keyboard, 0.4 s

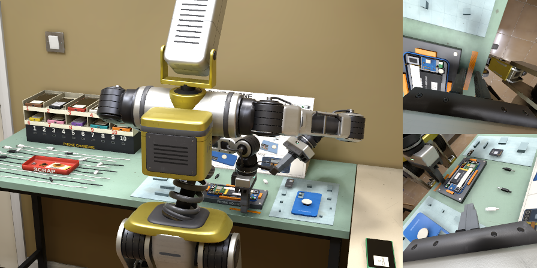R 276 793 1844, -71 64 -28, -37 0 93, 0. L 150 854 1671, 0 100 0, -29 0 -96, 22. Base. Camera 871, 0 34 94, 100 -1 0

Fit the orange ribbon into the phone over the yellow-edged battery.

L> f4
